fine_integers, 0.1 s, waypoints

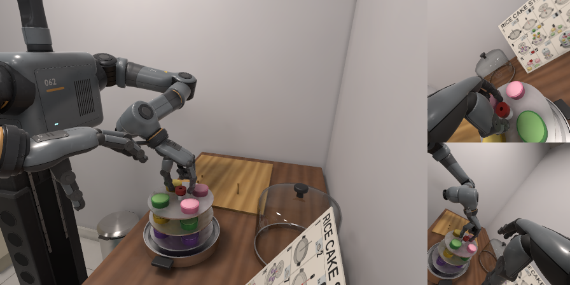R 435 -289 332, 25 44 -86, 44 75 50, 96, tips 17 -13 122, 29 106 123, 6 107 125, -18 107 121. L 474 -41 176, 3 1 -100, -99 -13 -3, 23, tips 17 -19 124, 26 -73 125, 6 -44 75, -13 -40 66. Base. Camera 705 -627 544, -22 91 -35, 97 24 1
43513,-28928,33221,7594,28089,7611,9600,1685,-1270,12194,2906,10597,12349,560,10701,12461,-1797,10680,12108,47404,-4126,17607,-23395,20593,-213,2256,1659,-1944,12372,2591,-7320,12503,560,-4380,7460,-1311,-4026,6644,0,0,0

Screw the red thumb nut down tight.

43593,-28977,33193,7706,28077,7544,9600,1682,-1267,12195,2905,10593,12351,560,10697,12462,-1797,10676,12109,47414,-4183,17521,-23227,20760,-221,2039,1659,-2144,12372,2591,-7120,12503,560,-4342,7406,-1330,-4024,6655,-1,0,3
